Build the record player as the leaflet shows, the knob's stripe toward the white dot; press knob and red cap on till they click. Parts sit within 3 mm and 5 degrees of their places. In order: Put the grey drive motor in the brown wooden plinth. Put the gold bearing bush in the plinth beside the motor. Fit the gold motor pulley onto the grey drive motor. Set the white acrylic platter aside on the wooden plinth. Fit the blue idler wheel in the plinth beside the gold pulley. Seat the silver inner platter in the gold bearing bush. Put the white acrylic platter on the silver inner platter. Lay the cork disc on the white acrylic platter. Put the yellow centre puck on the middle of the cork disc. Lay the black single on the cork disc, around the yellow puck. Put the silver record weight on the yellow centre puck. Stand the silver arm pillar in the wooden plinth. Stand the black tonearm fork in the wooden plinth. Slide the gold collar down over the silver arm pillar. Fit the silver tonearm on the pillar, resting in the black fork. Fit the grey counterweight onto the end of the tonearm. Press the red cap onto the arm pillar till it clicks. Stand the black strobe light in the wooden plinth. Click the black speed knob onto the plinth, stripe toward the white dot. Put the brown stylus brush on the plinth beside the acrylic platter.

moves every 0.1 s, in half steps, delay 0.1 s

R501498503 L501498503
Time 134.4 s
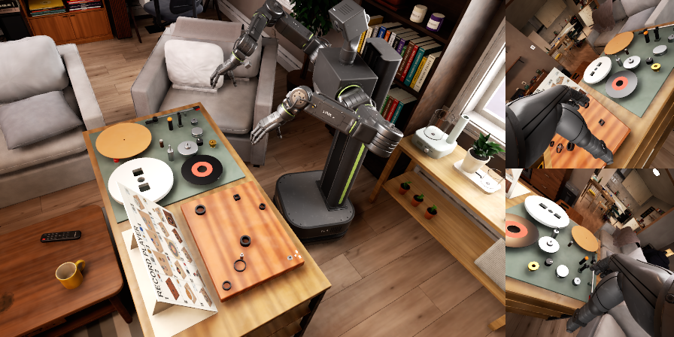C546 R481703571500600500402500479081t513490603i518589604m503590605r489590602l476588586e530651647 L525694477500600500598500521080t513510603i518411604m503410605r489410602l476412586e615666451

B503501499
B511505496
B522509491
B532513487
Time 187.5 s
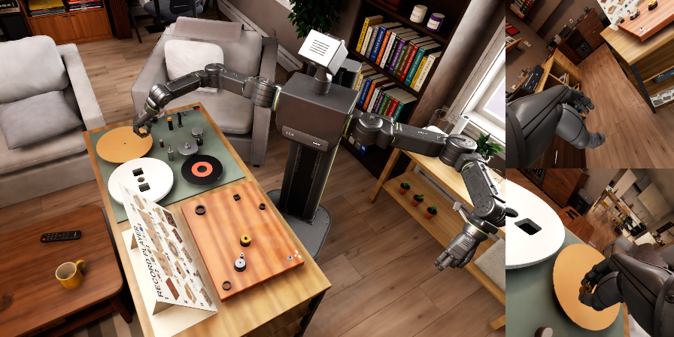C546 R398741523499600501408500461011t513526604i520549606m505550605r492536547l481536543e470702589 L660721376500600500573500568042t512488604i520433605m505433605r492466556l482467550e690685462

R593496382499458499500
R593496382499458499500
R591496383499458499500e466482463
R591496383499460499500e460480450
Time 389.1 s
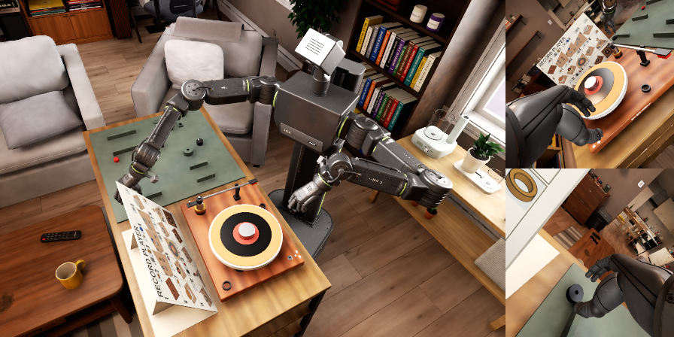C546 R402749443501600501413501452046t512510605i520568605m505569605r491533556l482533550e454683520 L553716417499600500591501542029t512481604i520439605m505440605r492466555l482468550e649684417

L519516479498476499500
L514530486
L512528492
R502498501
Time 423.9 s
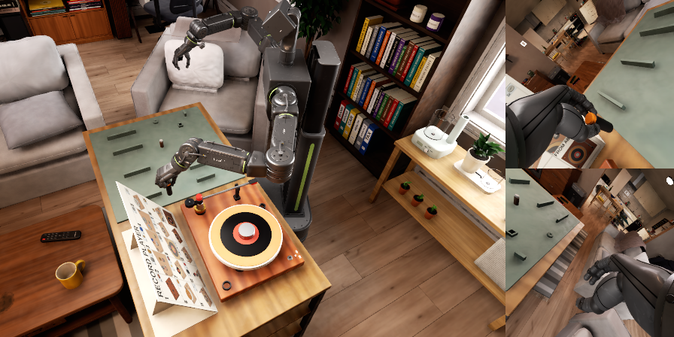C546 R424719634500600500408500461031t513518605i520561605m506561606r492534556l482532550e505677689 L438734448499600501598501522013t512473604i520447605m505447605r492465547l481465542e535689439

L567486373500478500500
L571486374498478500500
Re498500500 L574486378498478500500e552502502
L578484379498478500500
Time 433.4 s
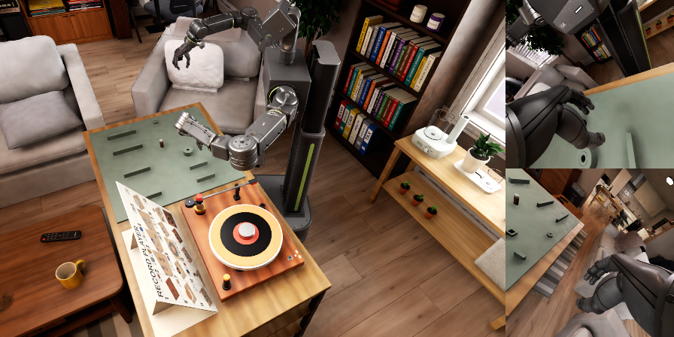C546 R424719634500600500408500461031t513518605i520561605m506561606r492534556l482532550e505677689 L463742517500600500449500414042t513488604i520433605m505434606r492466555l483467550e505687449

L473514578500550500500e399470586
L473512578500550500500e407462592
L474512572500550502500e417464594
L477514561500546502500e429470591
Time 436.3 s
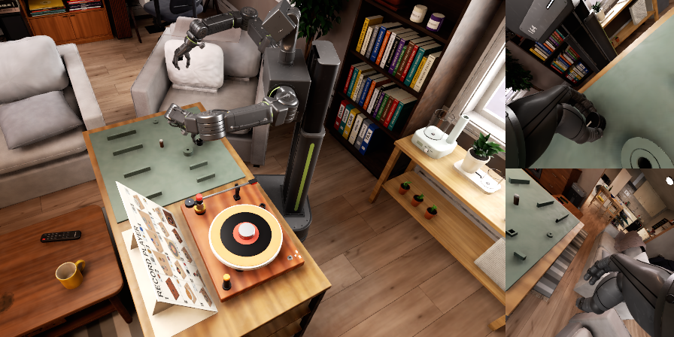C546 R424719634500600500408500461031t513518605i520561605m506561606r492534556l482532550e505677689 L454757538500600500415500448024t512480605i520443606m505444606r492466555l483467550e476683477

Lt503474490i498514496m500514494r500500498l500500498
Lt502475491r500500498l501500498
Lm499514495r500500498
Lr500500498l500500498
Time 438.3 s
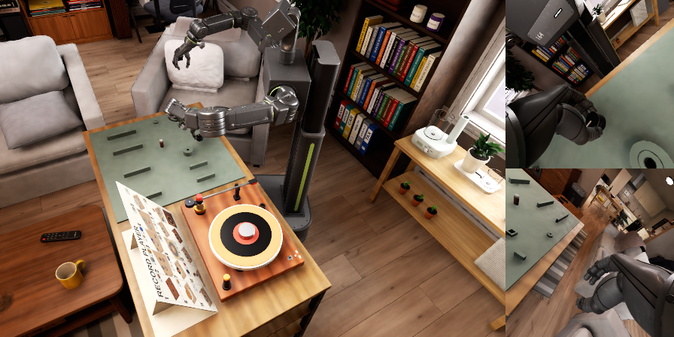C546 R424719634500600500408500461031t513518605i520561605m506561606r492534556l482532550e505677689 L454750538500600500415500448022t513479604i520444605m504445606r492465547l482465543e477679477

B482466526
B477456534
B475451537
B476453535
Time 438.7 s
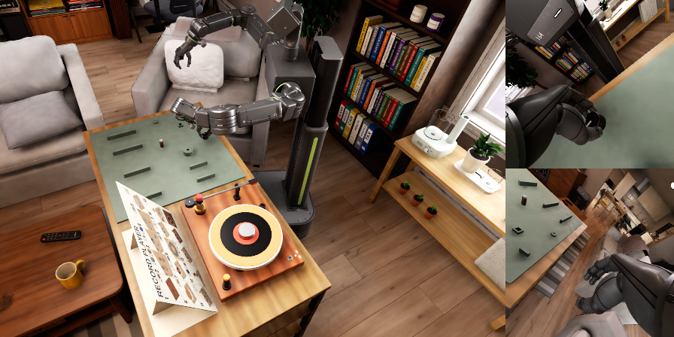C546 R426719637500600501411500455031t513518605i520561605m506561606r492534556l482532550e503677698 L463750543500600500418500442022t513479604i520444605m504445606r492465547l482465543e489679484

B480460530
B485472522
B493487511
hold
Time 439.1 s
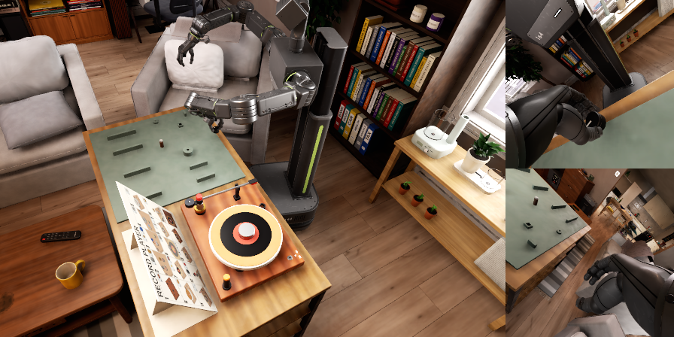C546 R428719644500600500415500448031t513518605i520561605m506561606r492534556l482532550e499677710 L473750554500600499424500435022t513479604i520444605m504445606r492465547l482465543e505679496

hold
hold
hold
hold
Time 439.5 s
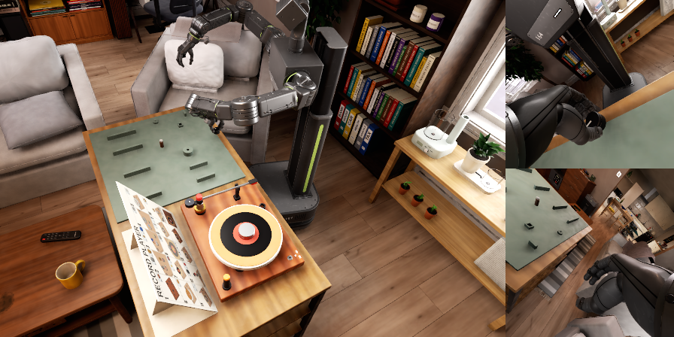C546 R428719642500600501415500447031t513518605i520561605m506561606r492534556l482532550e499677710 L473751552501600500424500435022t513479604i520444605m504445606r492465547l482465543e505679496

Lt501474491r500499500
hold
hold
hold
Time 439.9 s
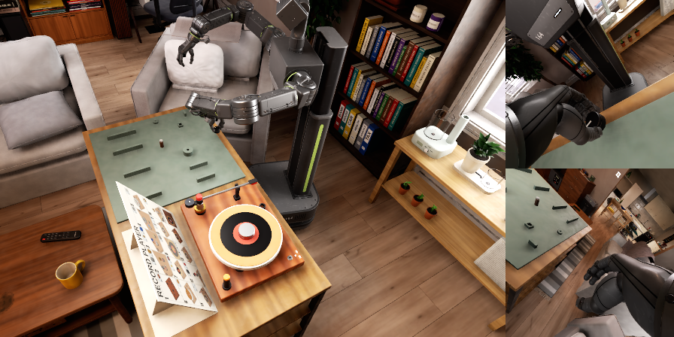C546 R428719643500600500415500447031t513518605i520561605m506561606r492534556l482532550e499677711 L473750553500600500424500435022t512479604i520444605m504445606r492464547l482465543e505679496

hold
L509482491
L519466481500498500500
L530466466500486500500
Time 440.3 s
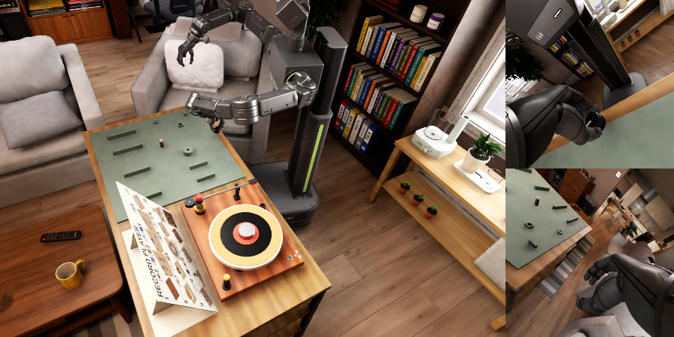C546 R428719643500600500415500447031t513518605i520561605m506561606r492534556l482532550e499677711 L473750553500600500424500435022t512479604i520444605m504445606r492464547l482465543e506679496

L541476453500472500500
L554488438500460500500e583490428
L565492423500454500500e605490420
L572492415500450500500
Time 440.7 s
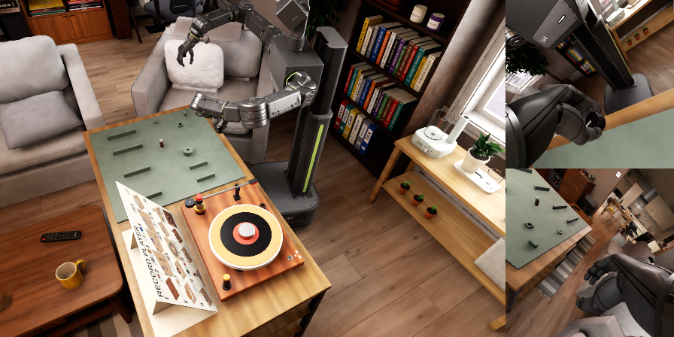C546 R428719643500600500415500447031t513518605i520561605m506561606r492534556l482532550e499677711 L479745546500600499432500426022t512479604i520444605m504445606r492464547l482465543e514677487

L578492412502448500500
L580494410502448498500
L580494410500450498500
L578494410500450498500
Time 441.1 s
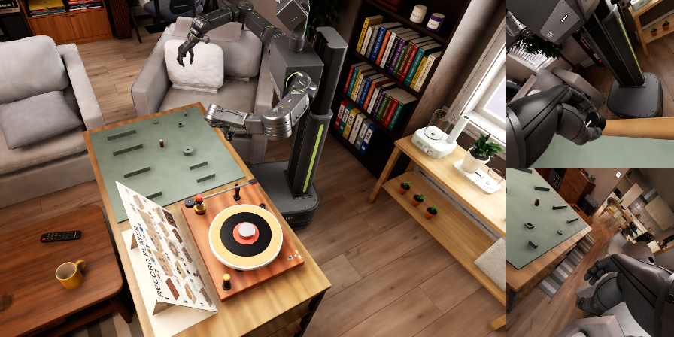C546 R428719643500600500415500447031t513518605i520561605m506561606r492534556l482532550e499677711 L490744532499600500456500410022t511479604i520444605m504445606r492464547l482465543e536677474

L578494410500450498500
L578494410500450498500t504474491
L578496410500450498500
L578496410500450500500e656560517
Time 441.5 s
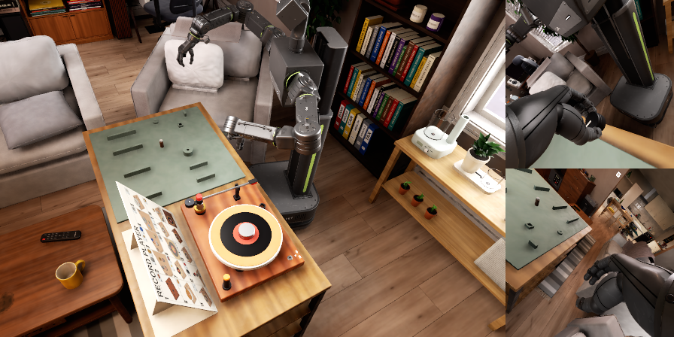C546 R428719643500600500415500447031t513518605i520561605m506561606r492534556l482532550e499677710 L503743518500600501483501401022t512479604i520444605m504445606r492464547l482465543e563685468

L578496410498448498500e647542530
L580494408498448498500e637522540
L579492406498448498500e624498545
L579492406498450498500e614476548
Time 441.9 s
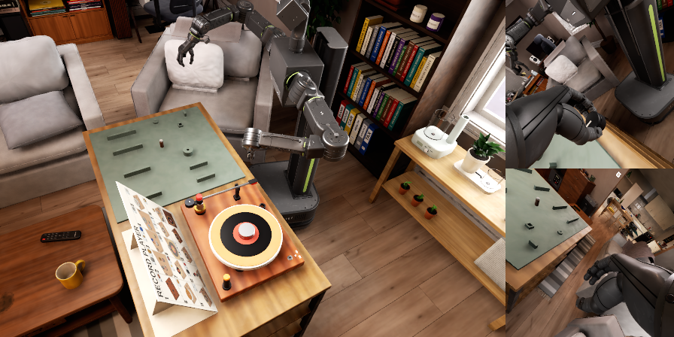C546 R428719643500600500415500447031t513518605i520561605m506561606r492534556l482532550e499677710 L513743505499600501508501400022t512479604i520444605m504445606r492464547l482465543e588694472

L579494406498450498500e600458549
Re500498500 L580494408498450498500e586446550
L578492408498450498500e576454551
L576492408498450498500
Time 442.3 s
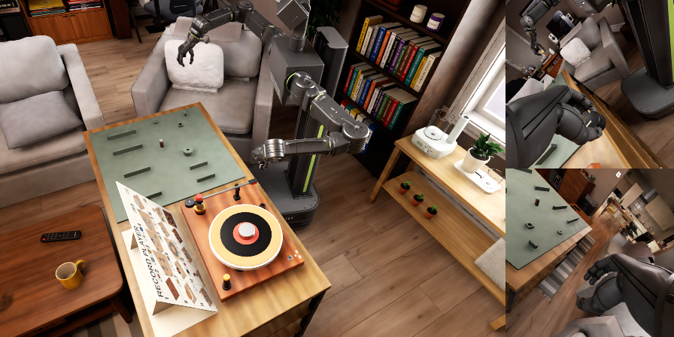C546 R428719643500600500415500447031t513518605i520561605m506561606r492534556l482532550e499677710 L526742490499600501536501407022t513479604i520444605m504445606r492464547l482465543e606689480

L572492411498448498500
L568494415500448498500
L564494417500448500500
L559494422500450500500
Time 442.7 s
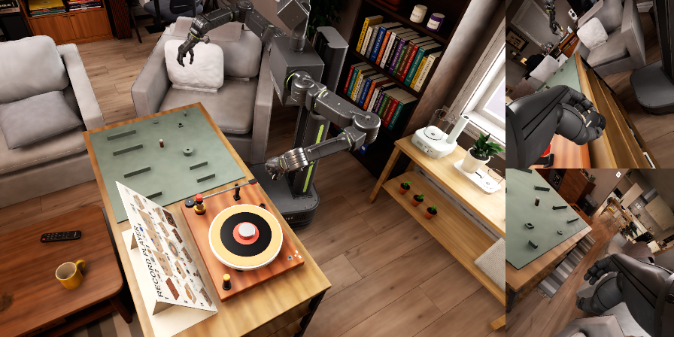C546 R428719643500600500415500447031t513518605i520561605m506561606r492534556l482532550e499676710 L538741476500600500561501421022t513479604i520444605m504445606r492464547l482465543e616685488

L555496422498450500500
L549496426498450500500
L543496429498450500500
L539496431500448500500
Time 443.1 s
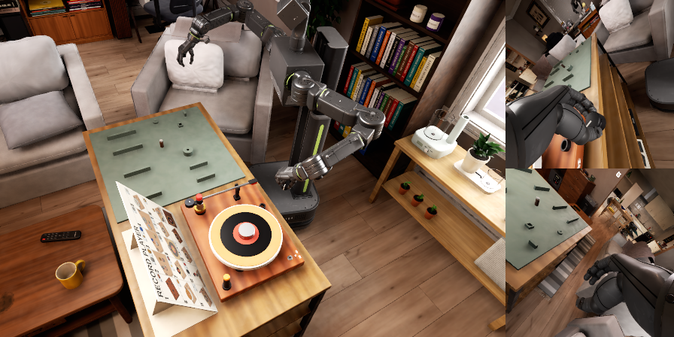C546 R428719643500600500415500447031t513518605i520561605m506561606r492534556l482532550e499676710 L548740461499600501583501444022t513479604i520444605m504445606r492464547l482465543e621685493

L535496431500448498500
L531496434500448498500
L527496436498450500500
L524496438498450500500
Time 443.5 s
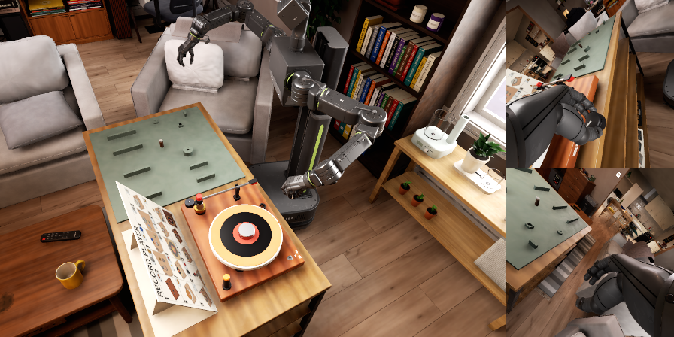C546 R428719643500600500415500447031t513518605i520561605m506561606r492534556l482532550e499676710 L554740450500600501596500471022t513479604i520444605m504445606r492464547l482465543e622684495

L520496440498450500500
L518496443498448500500
L514496445498448500500
L510496445498448500500
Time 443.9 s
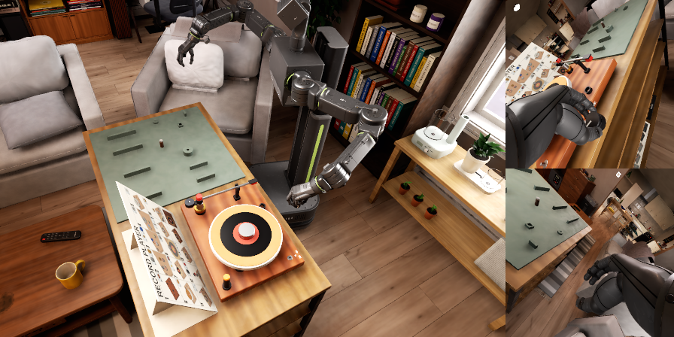C546 R428719643500600500415500447031t513518605i520561605m506561606r492534556l482532550e499676710 L557739440500600501600500499022t513479604i520444605m504445606r492464547l482465543e623683495

L506496447498450500500
L504496448498450500500
L502498450498450500500
L499498452500450500500
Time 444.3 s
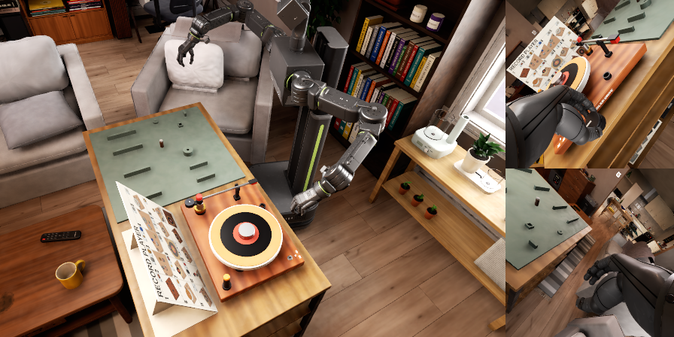C546 R428719643500600500415500447031t513518605i520561605m506561606r492534556l482532550e499676710 L559739431500600500596500527022t513479604i520444605m504445606r492464547l482465543e622680495

L497498452500448500500
L493498454498448500500
L491498455498448500500
L489498457498450500500
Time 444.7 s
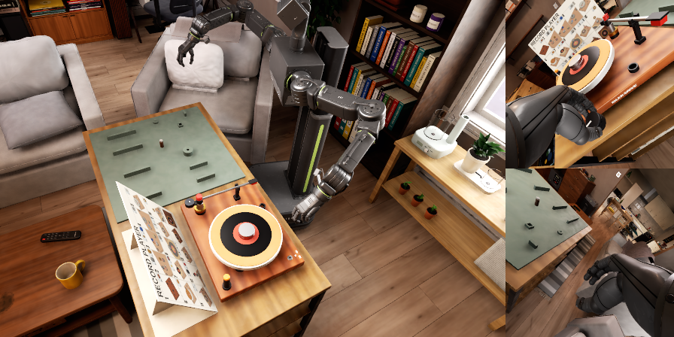C546 R428719643500600500415500447031t513518605i520561605m506561606r492534556l482532550e499676710 L558739422500600501584500554022t513479604i520444605m504445606r492464547l482465543e618675492

L487498457498450502500
L487500459498450502500e442442474
L485500459498450500500
L485500459500450500500
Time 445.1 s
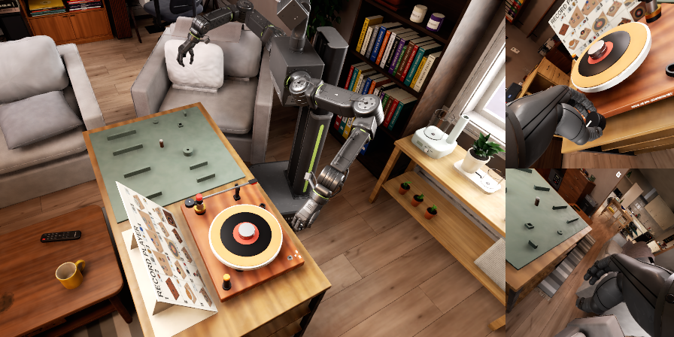C546 R428719643500600500415500447031t513518605i520561605m506561606r492534556l482532550e499676710 L557739415499600500566500575022t513479604i520444605m504445606r492464547l482465543e612667488

L485498459500450500500
L485500459500450500500
L487500459498448500500
L487500457498448500500
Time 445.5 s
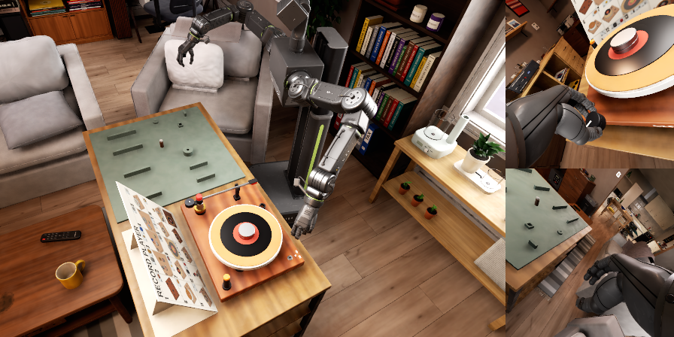C546 R428719643500600500415500447031t513518605i520561605m506561606r492534556l482532550e499677710 L554739409500600500545500589022t513479604i520444605m504445606r492464547l482465543e599658484

L487498457498448500500
L487498457498450500500
L489498459498448500500
L491498461498448500500
